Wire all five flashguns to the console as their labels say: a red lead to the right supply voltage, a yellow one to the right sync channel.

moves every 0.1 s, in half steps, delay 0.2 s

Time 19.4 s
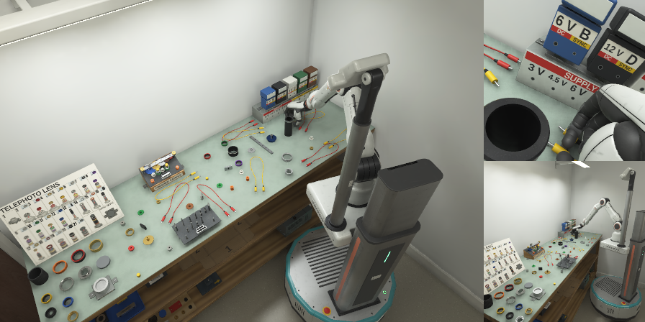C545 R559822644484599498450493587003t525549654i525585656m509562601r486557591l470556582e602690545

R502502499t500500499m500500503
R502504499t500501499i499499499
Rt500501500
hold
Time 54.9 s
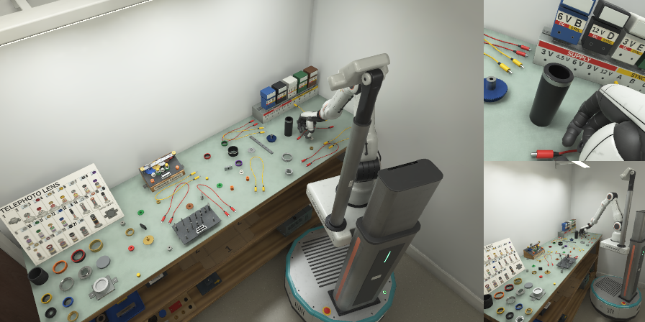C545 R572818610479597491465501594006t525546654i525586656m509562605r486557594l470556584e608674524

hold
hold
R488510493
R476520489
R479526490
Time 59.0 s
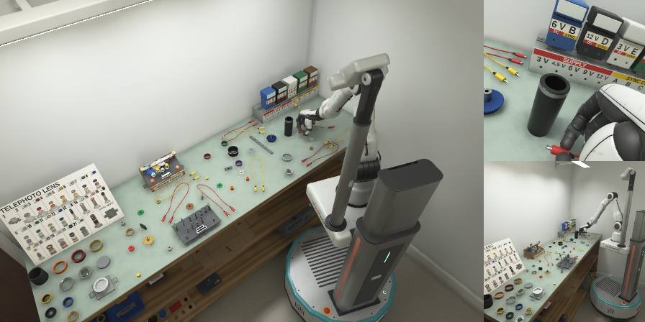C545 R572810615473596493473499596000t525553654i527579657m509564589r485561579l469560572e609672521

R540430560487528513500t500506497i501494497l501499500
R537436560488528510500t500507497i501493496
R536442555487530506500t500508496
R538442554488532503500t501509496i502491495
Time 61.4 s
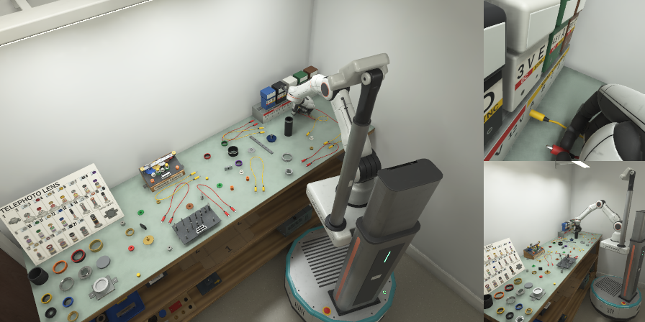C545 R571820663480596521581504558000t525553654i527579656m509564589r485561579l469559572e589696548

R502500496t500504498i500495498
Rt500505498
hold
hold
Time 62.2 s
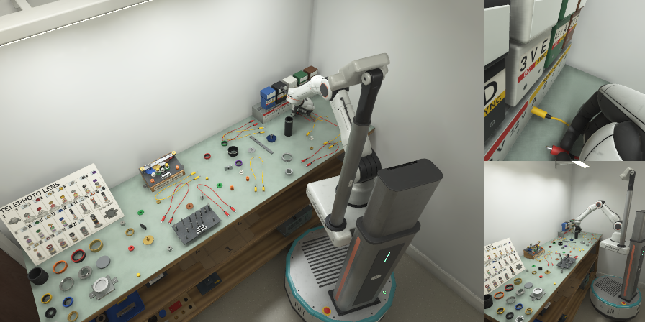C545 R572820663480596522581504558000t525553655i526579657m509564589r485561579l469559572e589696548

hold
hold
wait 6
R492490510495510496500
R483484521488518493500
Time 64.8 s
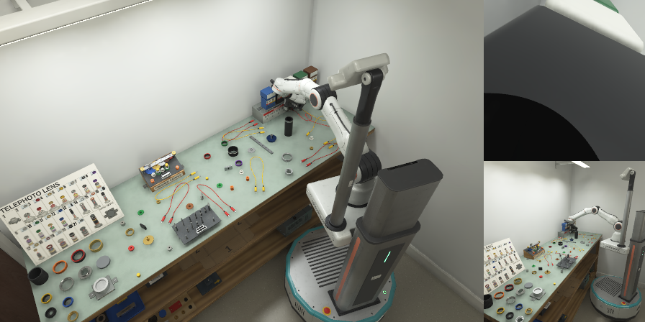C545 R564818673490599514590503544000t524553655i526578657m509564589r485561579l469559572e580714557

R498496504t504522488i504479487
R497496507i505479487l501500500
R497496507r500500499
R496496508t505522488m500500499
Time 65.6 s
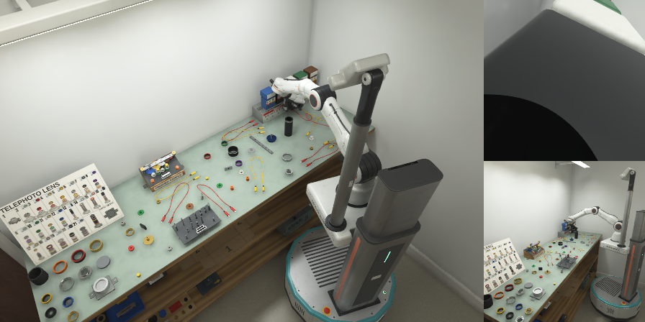C545 R563818673490599514590503544000t523554654i526578657m509564589r486561580l469559572e580715558

R492496510
hold
hold
hold
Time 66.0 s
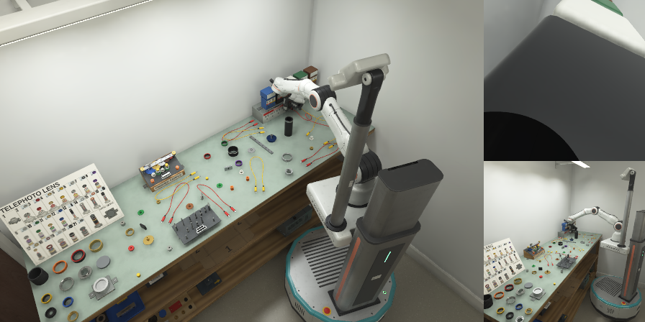C545 R562818674489598514590504544000t522554654i526578657m509564589r486561580l469559572e580716558

R494496506
R496496505
R498496501
R502496496
hold
Rt504517491i504483490
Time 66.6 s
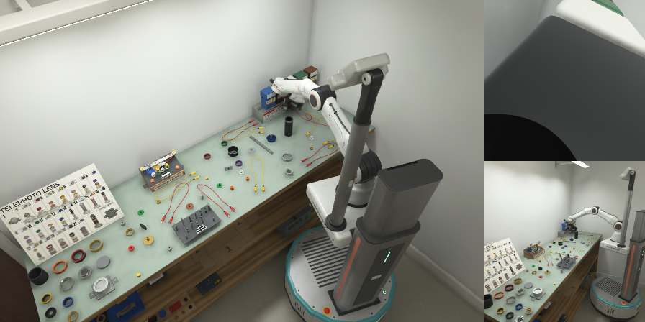C545 R562818674489598514590504544000t523554654i526578657m509564589r486561580l469559572e580715558

Rt501506497i501494497
R500496500t500499500i500501500
Rt500499500
R501496497t500498500i500501500
R507482488t500497500i500502500
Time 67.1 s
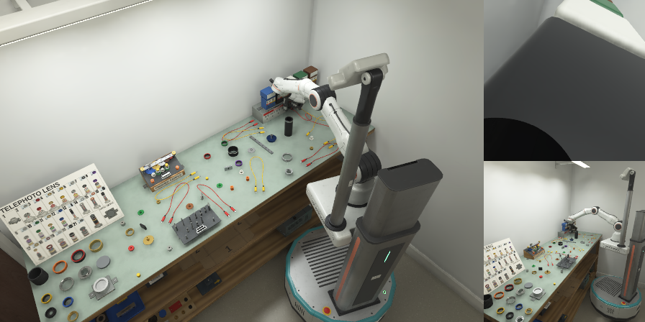C545 R562818674489598514590503544000t522553655i526580658m509564589r486561580l469559572e580716558

R517466479498498501500i500502499
R525450469490492507500t500499500
R530446459477482513500t501499500i500502500m500498507r500497504l500499502
R527452446468470521500t501496500i499504500m500497510r500497509l501497507
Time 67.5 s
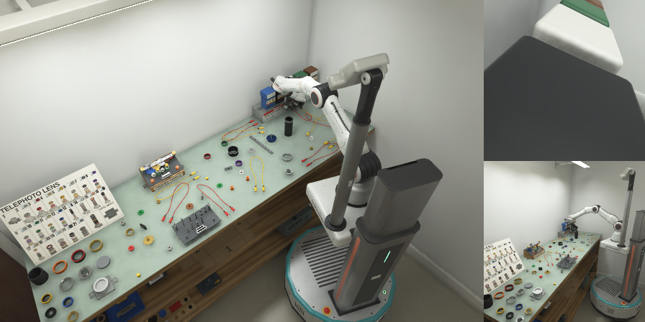C545 R565811670487599511588506546001t522551655i526582657m509564589r486561580l469559572e583708554

R522464435463460527500t501496500m500498511r500500507l501498505
R517472434467454529500t501497500m500500508r500499504l502497505
R513476436471452533500t501499500m500502505r500500503l501498504
R513480436478452536500m500500503r500500503
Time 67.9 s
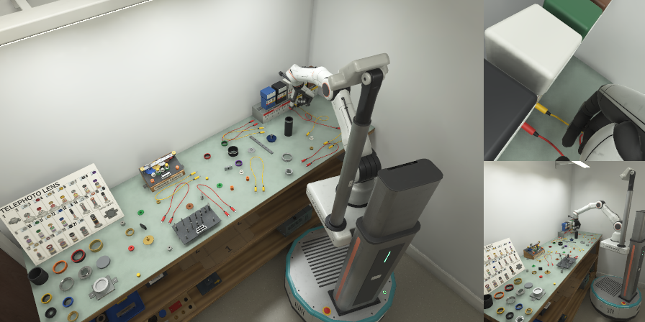C545 R568803655472594482569533564005t524547654i525587657m509561601r486558588l469556579e594695549

R513482439486454538500m500500502r500500503l501500503
R511484440493456540500r500500503l501500502
R509484441500456540500m500501501l500501502
R510484438506460539500r500499502
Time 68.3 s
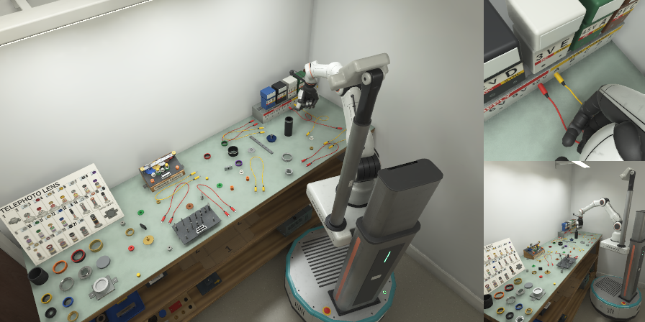C545 R570799639457580458526556579006t524546654i525587657m509561604r486558592l470555583e603689544

R509482437513464537500
R509482434520468537500
R509482434525472534500
R510482431530476531500
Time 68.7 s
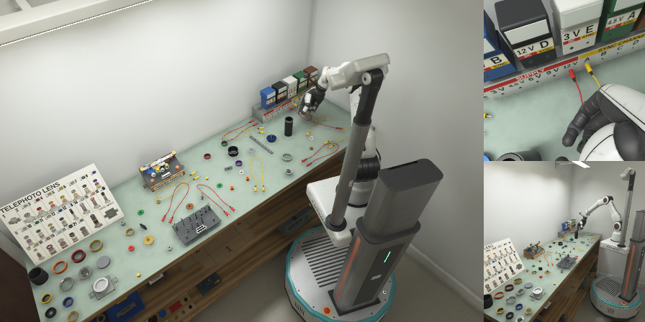C545 R570795625449573455490547588006t524546654i525587657m509562605r486557594l470555584e611682537

R508480428534480526500
R509478422538486521500
R509478420539490515500
R508480418539494508500
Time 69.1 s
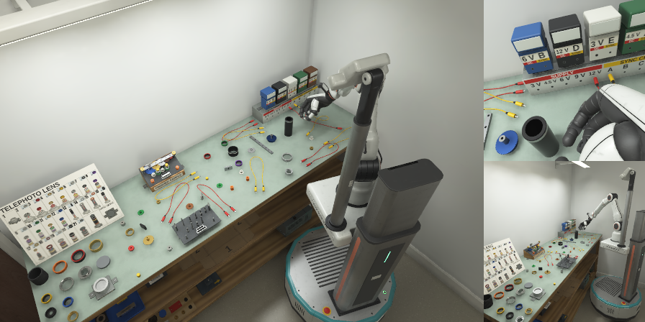C545 R571791612443575465472522593006t524546654i525587657m509562605r486557594l470555584e615674524

R507482426534496504500
R504484437524498501500
R503488453516498499500
R501494473509498499500
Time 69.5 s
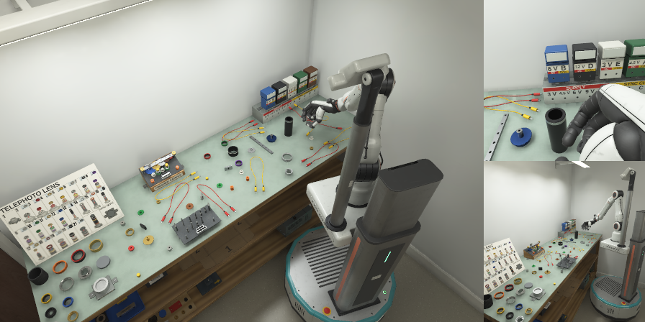C545 R572787597442580485469496595006t524546654i525587657m509562605r486557594l470555584e615667505

hold
hold
hold
hold
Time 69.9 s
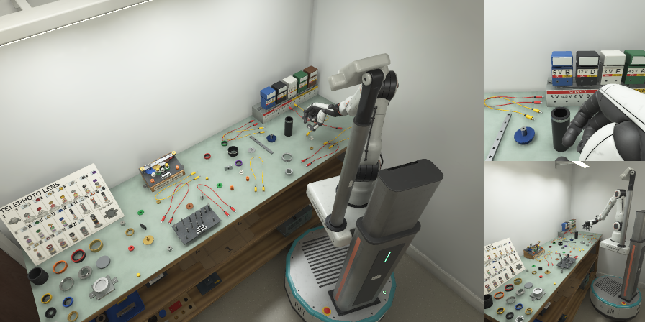C545 R573787594443581488469492595006t524546654i525587657m509562605r486557594l470555584e615666501

hold
R500498500
R498496501
hold
hold
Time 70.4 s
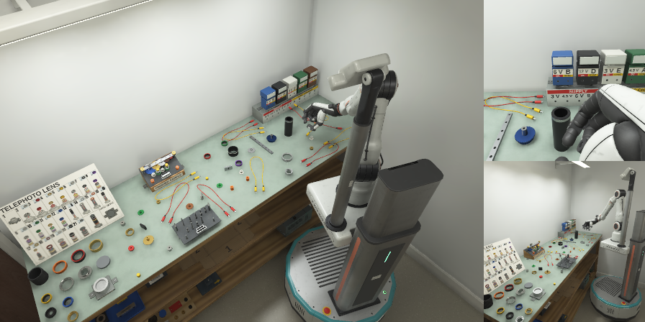C545 R572787594443581487469493595006t524546654i525587657m509562605r486557594l470555584e615666502

hold
B499497500
B494487500
B488473500
B482461500
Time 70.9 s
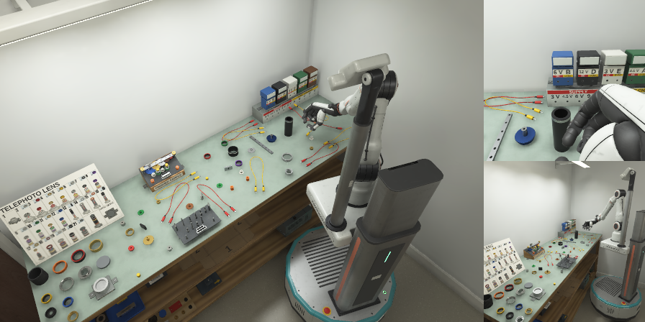C545 R573787594443581487469493595006t524546654i525587657m509562605r486557594l470555584e617666501

B479452500
B478449500
B478449500
B480455500
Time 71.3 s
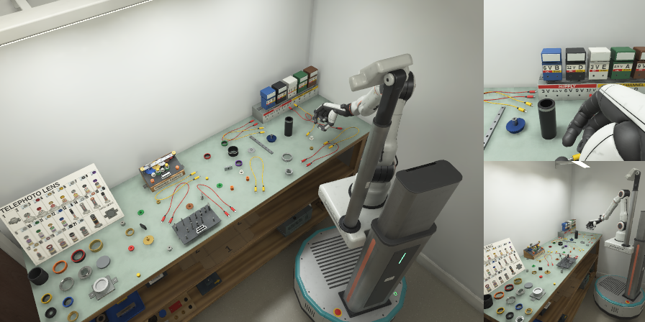C545 R593786591443581487469493595006t524546654i525587657m509562605r486557594l470555584e638666498

R499500498 B483463500
B488474500
B495488500
hold
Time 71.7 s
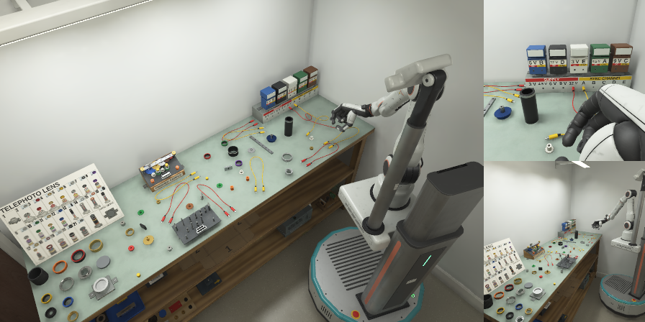C545 R615786587442581487469493595006t524546654i525587657m509562605r486557594l470555584e657666495

hold
hold
hold
R502520499
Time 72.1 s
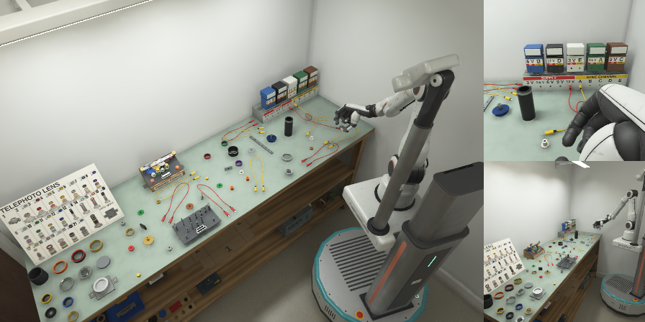C545 R614787588442581487469493595006t524546654i525587657m509562605r486557594l470555584e657666495

R500544500
R499568498
R501580497
R501584497
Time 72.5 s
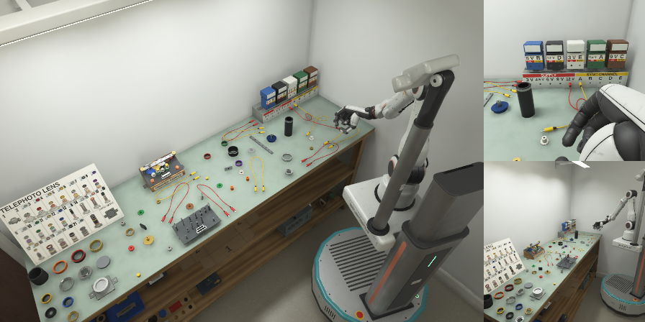C545 R614793588443581487468493595006t524546654i525587657m509562605r486557594l470556584e658668503

R502576499
R502560499
R502544499
R501524497
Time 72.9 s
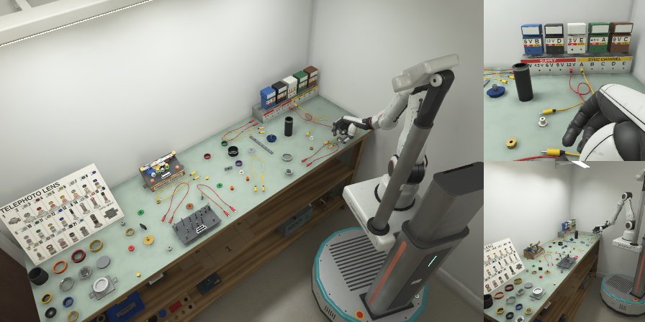C545 R614812588442580486468493595006t524546654i525587657m509562605r486557594l470556584e660675519

hold
hold
hold
R486514497500498500500
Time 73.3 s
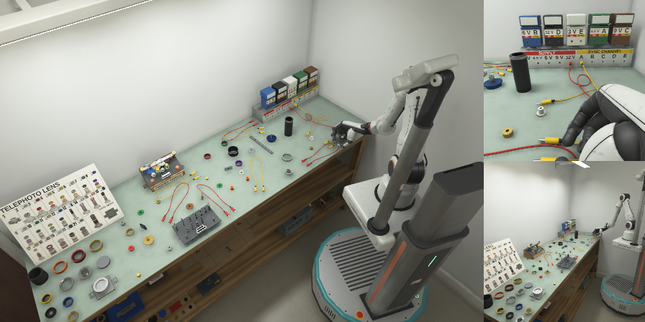C545 R614815588442581487468493595006t524546654i525587657m509562605r486557594l470556584e660676522

R474528493500496500500
R477530491
R488522493
R497514495
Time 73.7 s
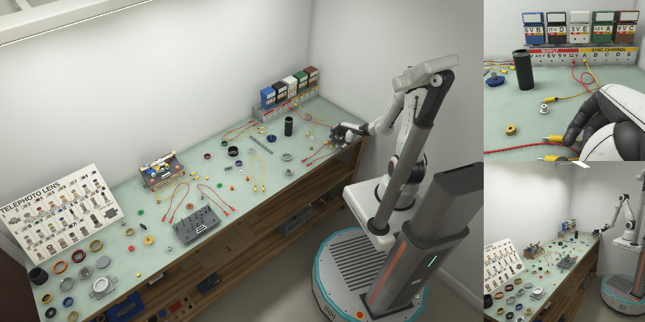C545 R610820587443581486467493594006t524546654i525587657m509562605r486557594l470556584e659679526

R499510498
hold
R502500499
hold
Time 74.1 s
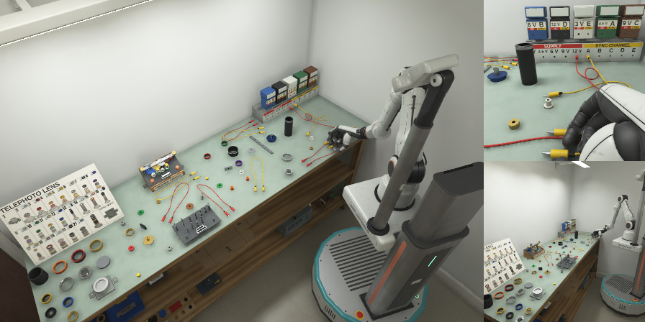C545 R610823586443581486467493594006t524546654i525587657m509562605r486557594l470555584e658680528

Rl501500501
hold
hold
hold
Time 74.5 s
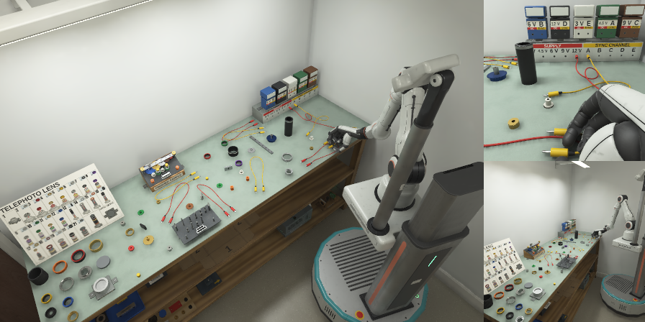C545 R610823586443581486467493594006t524547654i525587657m509562605r486557594l470555585e658680528

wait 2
Rt500501501
hold
Ri500498499
Rt500505500i501494500
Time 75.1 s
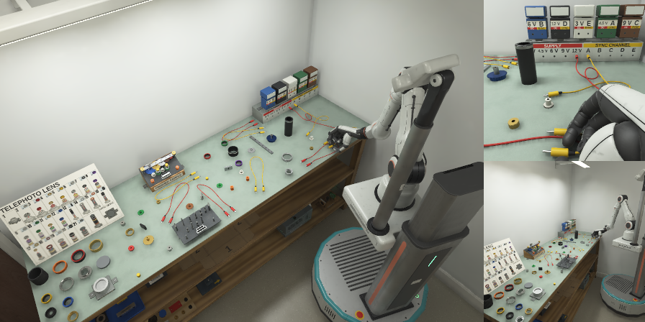C545 R610823586443581486467493594006t525547655i525587657m509562605r486557594l470555585e658680528

Ri501495500
Rt500504499i501495500
Rt500503500i500499500
Rt499503500
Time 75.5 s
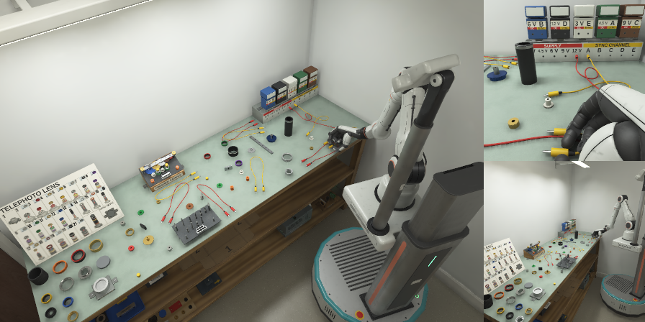C545 R610823586443581486467493594000t525551655i526582657m509562605r486557594l470555585e659680528

Rt499503500
Rt500502498i500496498r500500499l500500499
Rt500506496i501492496m500500496r500501496l500500497
Rt501510495i502488495m500499495r500500496l500500496
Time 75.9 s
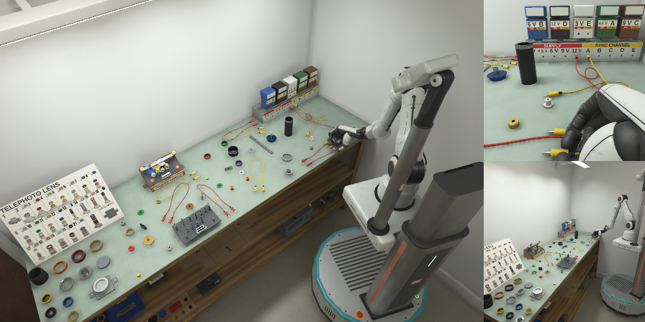C545 R610823586443581486467493594000t524554655i526581657m509562605r486557594l470555585e659680528

Ri502489495m500500495r500500496l501501496
Ri502489494m500500495r500500496l501501496
Rt501509495i502490495m500500496r500500496l501501496
Rt500506497i501494497m500500496r500501496l500501497
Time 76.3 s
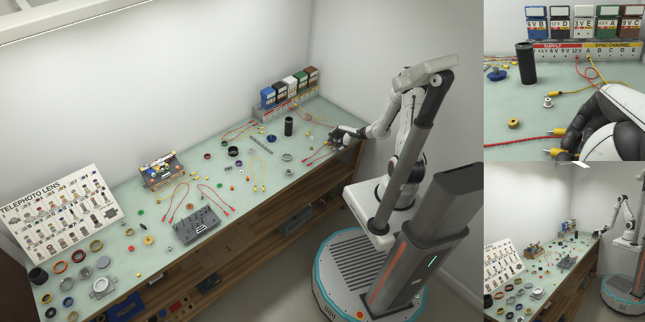C545 R610823586443581486467493594000t525553655i526580657m509562599r486557589l470556580e659680528

Rt500505497m500500496r500501496l500501497
R500502500m500500496r500501496l500501497
Rm500500496r499501496l500501497
R501500497t500506497i501494497m500501497l500501497
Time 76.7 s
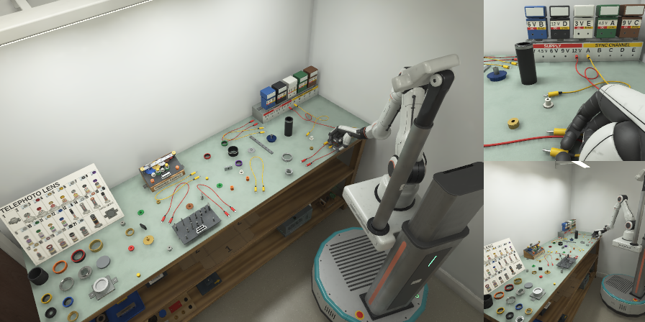C545 R610823586443581486467493594000t525553655i526579657m510562594r486558584l470558576e659680528

R501498497t500508497i501493497m500502498r499502498
Rt501509496i502492496m500502498l500501499
Rt500507497i501493497r500502499
Rt500505497i501494497r500502499
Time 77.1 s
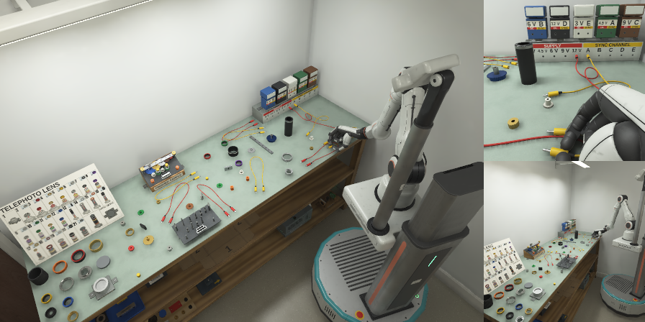C545 R610823586443581486467493594000t525553655i526579657m510564590r486560580l469559572e659680528

hold
hold
R502486499
R502464499
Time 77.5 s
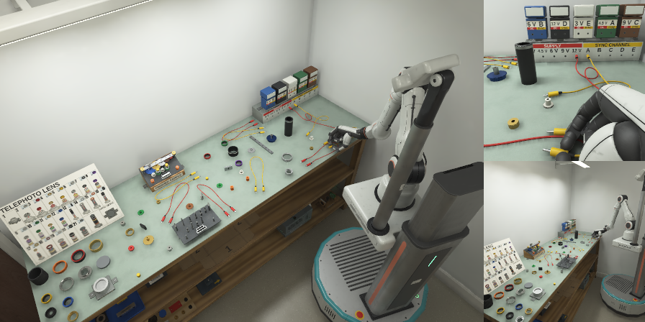C545 R610823586443581486467493594000t525553655i526579657m510564589r486561579l469560572e659680528

R514444500498502501500
R532430501497506502500t500507497
R550416508495508503500t500508497i501493497
R560408515492510503500t501509496i502492496
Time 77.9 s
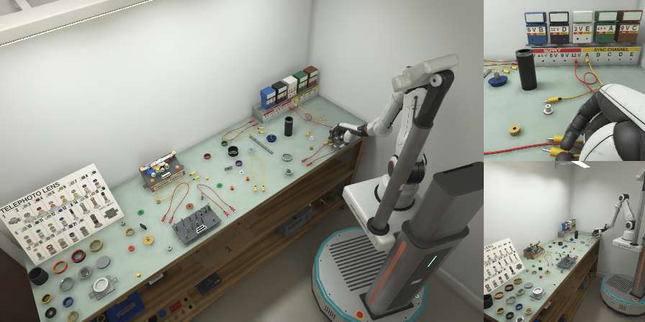C545 R613812587442580487469494595000t525553655i526579657m510564589r486561579l469560572e659674518

R554402534491506501500t501510495i502490495
R538396551491500497500t501511495i502489494
R525396563489498490500t501512494
R516394568487500484500
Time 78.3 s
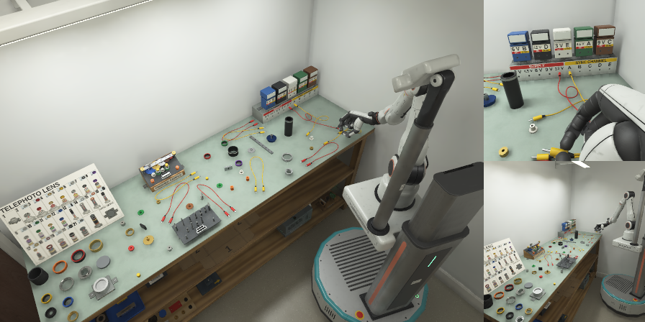C545 R623794592440579486474498597000t525553655i526579657m510564589r486561579l469560572e660668503

R510396570488502479500
R507400569490506478500
R505400569491514475500
R504404564494520473500
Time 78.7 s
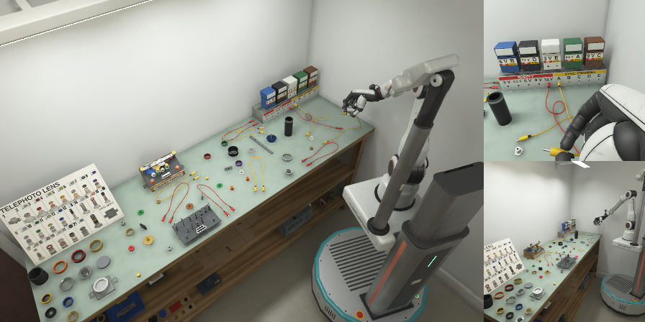C545 R628769608452585479477511597000t525553655i526579657m510564589r486561579l469560572e658667499

R503404563499526472500
R503404563501532473500
R503408563507536474500
R503414563511540476500
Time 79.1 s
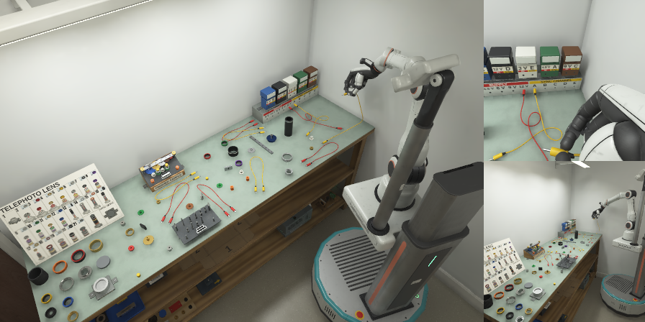C545 R630748623466593484499517599000t525553655i526579657m510564589r486561579l469560572e655667499

R501428571515544478500
R496448582518544481500
R489486589520544482500
R483530588517544482500
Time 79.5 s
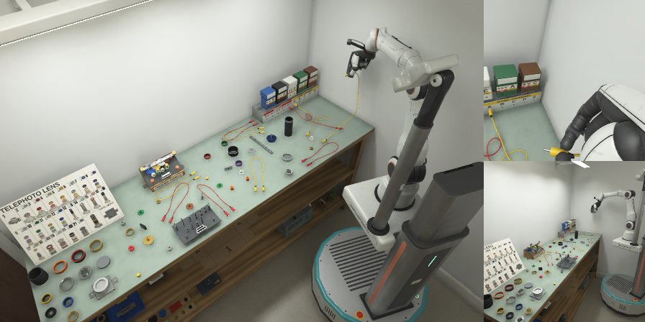C545 R631732640479598502532505594000t525553655i526579657m510564589r486561579l469560572e651668504

R478568576517540482500
R477592563518536481500
R478604550521532481500
R478608543525526484500
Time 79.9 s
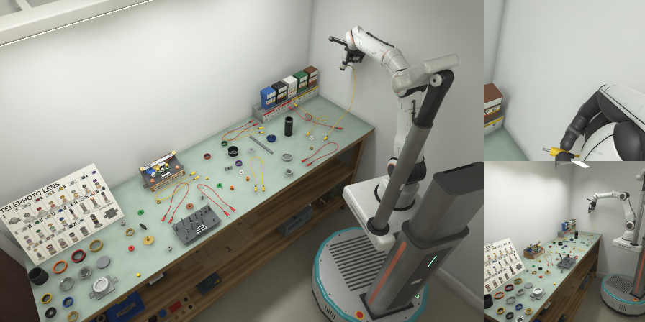C545 R628741657492598516557491582000t525553655i526579657m510564589r486561579l469560572e643675519

R476612540528520484500
R477616541531516485500
R479618540533510488500
R483616540533504492500
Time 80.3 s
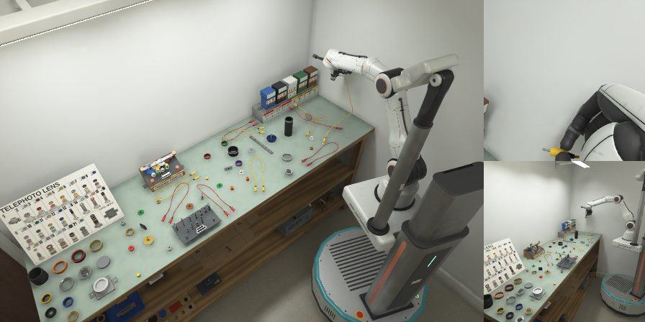C545 R624763669509594534568470566000t525553655i526579657m510564589r486561579l469560572e634685531

R484618541531498496500
R487618542529496500500
R489618541529494505500
R489612541526492507500
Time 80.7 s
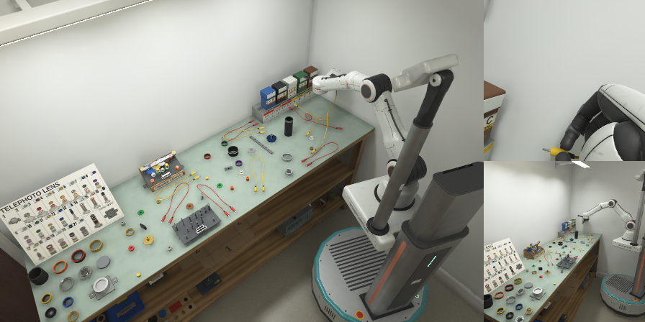C545 R620786681514583555568452556000t525553655i526579657m510564589r486561579l469560572e626700543

R494602538522492507500
R500584533517492508500
R505564526512496507500
R509550521
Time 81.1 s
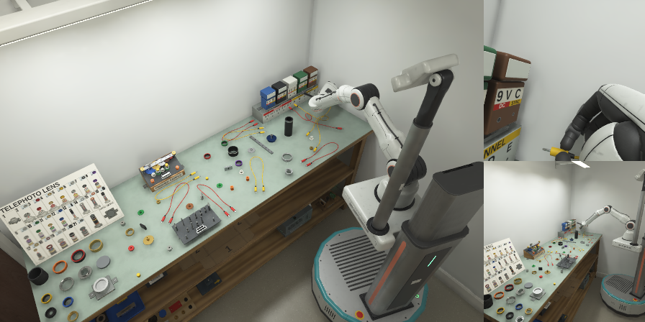C545 R616807691507572569567446550000t525553655i526579657m510564589r486561579l469560572e624719553

R508530512
R507514503
hold
Rt500508496i501492496
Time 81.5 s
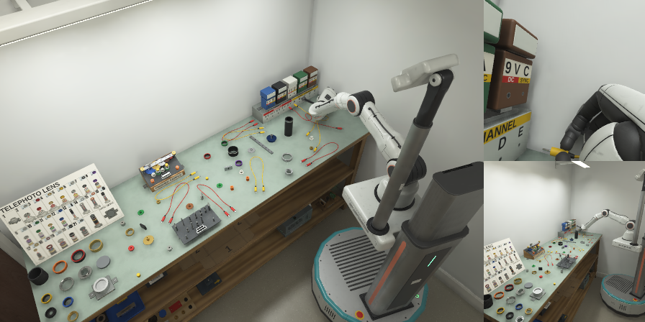C545 R617815696504569572568445549000t525553655i526579657m510564589r486561579l469560572e624726556

Rt500505497i501494497
hold
hold
R503500498i501495497
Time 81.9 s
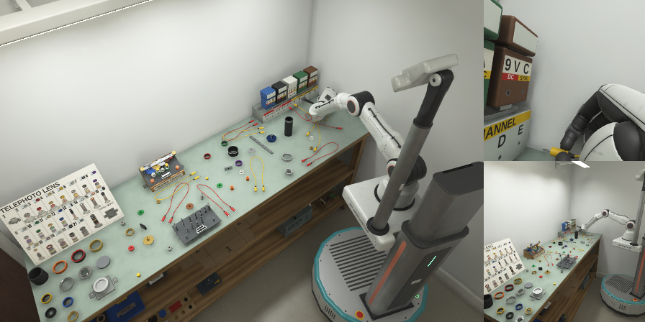C545 R617816696504570572568445549000t525553655i526579657m510564589r486561579l469560572e624726556

hold
hold
hold
R491500515499510498500
R479500533497520499500
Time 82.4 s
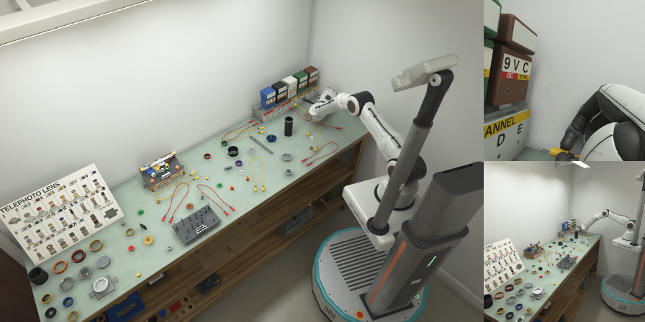C545 R617816696505570572568445549000t525553655i526579657m510564589r486561579l469560572e624726556

R473502535497518499500t500506497i501494497
R477500527t500508497i501493497
R483498518t500509496i501492496
R489496512t501510495i502491495
